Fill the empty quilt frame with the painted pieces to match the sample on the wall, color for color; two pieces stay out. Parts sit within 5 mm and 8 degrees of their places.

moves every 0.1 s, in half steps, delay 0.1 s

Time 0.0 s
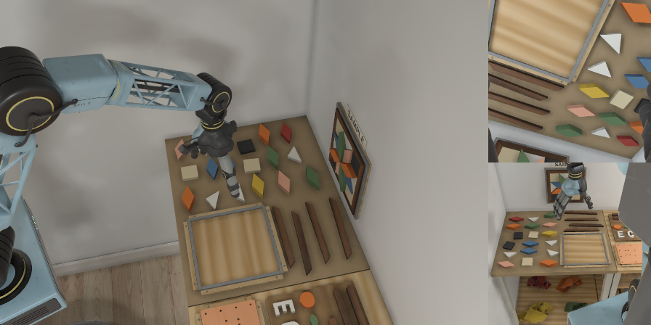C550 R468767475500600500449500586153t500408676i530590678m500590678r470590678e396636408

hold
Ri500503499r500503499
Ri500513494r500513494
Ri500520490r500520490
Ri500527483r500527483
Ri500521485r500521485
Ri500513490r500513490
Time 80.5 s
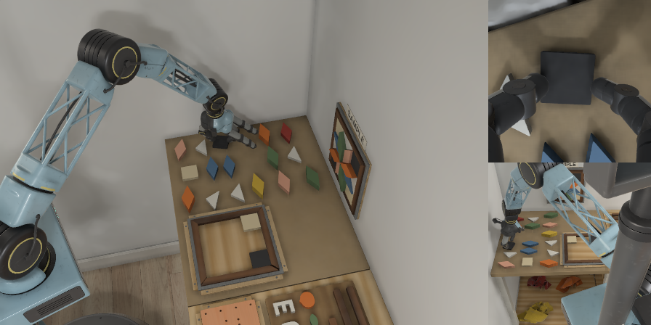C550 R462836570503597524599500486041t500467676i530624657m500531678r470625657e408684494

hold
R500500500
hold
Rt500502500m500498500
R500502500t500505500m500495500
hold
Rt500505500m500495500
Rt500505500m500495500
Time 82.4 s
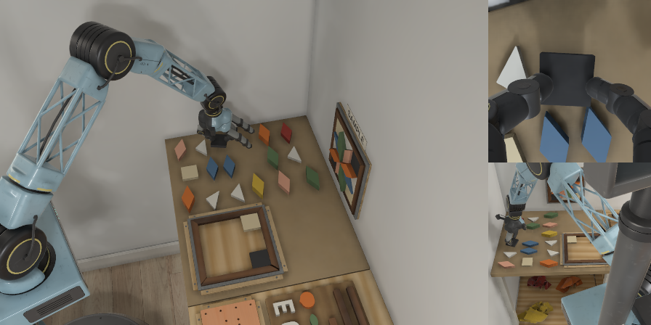C550 R461827561503597524599499490032t500471676i530614666m500527678r470610668e407675488

R494498396500490500500i500497502
R494500394500490500500i500496502r500499501
R492500395499490502500
R492500395499490502500
R494500394499490502500
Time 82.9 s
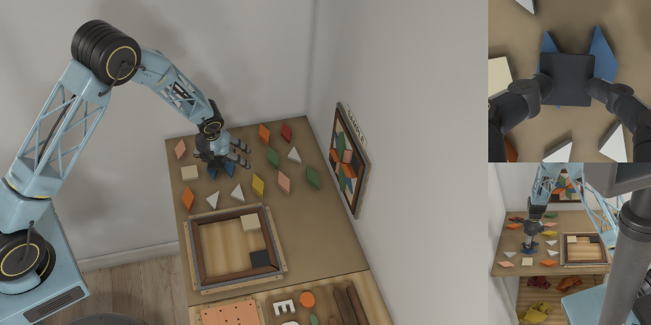C550 R460827534501597525600499499032t500471676i530608669m500527678r470608669e415664471

R494500394499490502500
R494500394499490502500
R492500395499490502500
R492500395500490503500
R494500394500490503500
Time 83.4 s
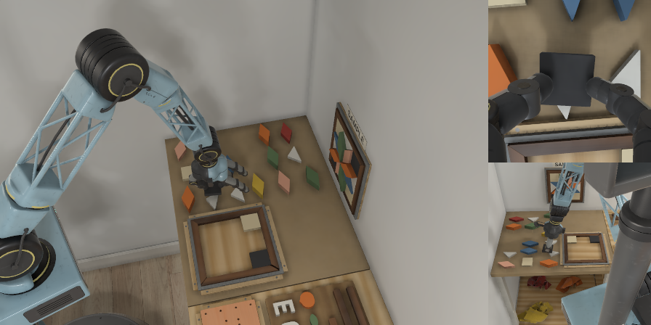C550 R458827506499597524600499508032t500471676i530608669m500527678r470608670e423657451

R494500394499490502500
R494500396499490502500
R494500404499490502500
R495500412499490502500
R494502434499492502500
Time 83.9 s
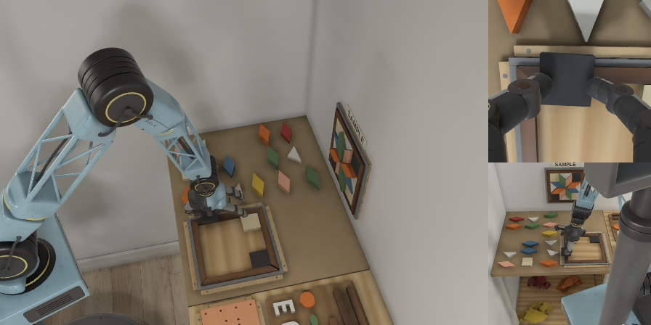C550 R456827479496597524598499518032t500471676i530608669m500527678r470608670e430653429

R496508458
R498516479
R500520493
R500514500
hold
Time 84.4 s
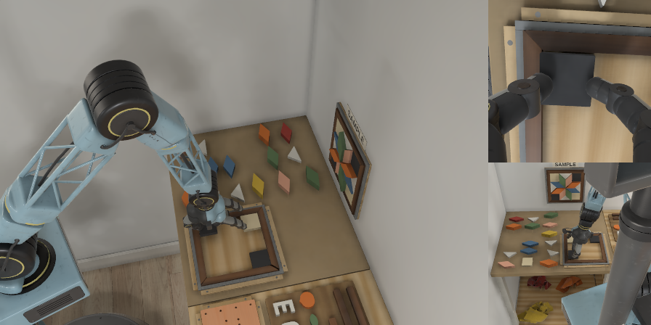C550 R456830471495597524598500520032t500471676i530608669m500527678r470608670e433654421

hold
hold
R501500498
R502504497
hold
hold
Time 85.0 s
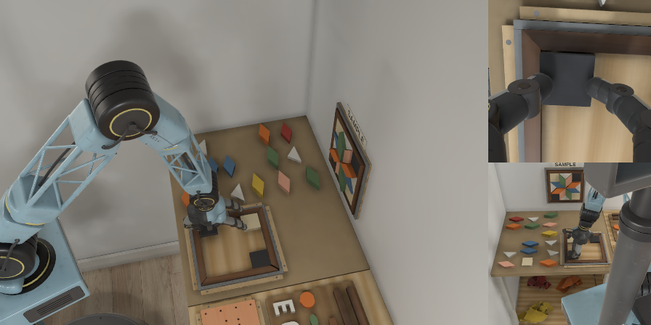C550 R456831470495597523598500520032t500471676i530608669m500527678r470608670e434655422

R500502500
R500506500
R500508500
R500508500
R500506500
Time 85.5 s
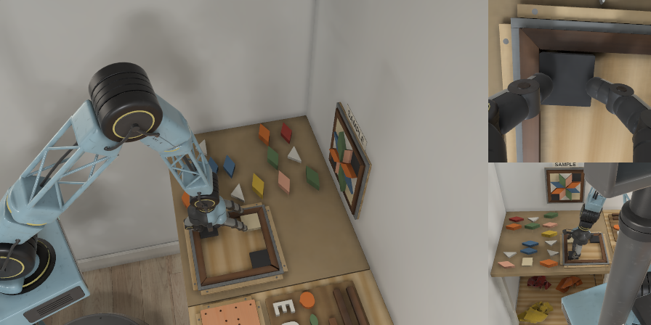C550 R456832470495597523598500520032t500471676i530608669m500527678r470608670e435656422

R499506502
R496506502
R496506502
hold
hold
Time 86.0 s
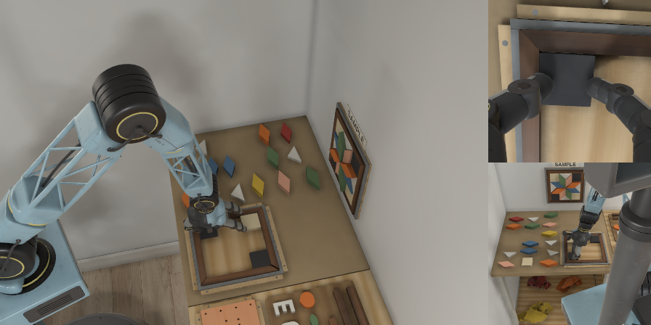C550 R456834471495597523598500520032t500471676i530608669m500527678r470608670e436658422

R500500500
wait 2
Rt500503499i500501500m500496499r500502499
Rt500500499i500507495m500499499r500508495
Rt500497500i500512491m500503500r500514490
Rt500496500i500513490m500504500r500512491
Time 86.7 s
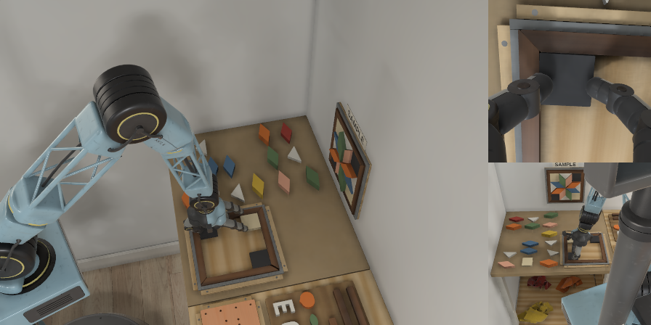C550 R456834471495597523598500520033t500471676i530612666m500527678r470614666e436658422

Rt500496500i500510492m500504500r500508493
Rt500496500i500505496r500504496
Rt500498500r500504497
Rr500505496
Rr500503497
